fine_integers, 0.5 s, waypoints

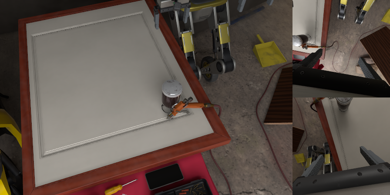R 282 -341 345, 0 0 -100, 0 -100 0, 110. L 397 -69 443, 0 0 -100, 0 100 0, 110. Camera 1021 -669 992, -54 16 -83, 30 95 -1
28184,-34123,34503,31412,-2,-12,11000,39748,-6882,44324,9,31415,5,11000

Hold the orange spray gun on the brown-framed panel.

29942,-35201,32503,31369,133,2458,10200,39599,-7358,41824,-1713,31954,-965,4956
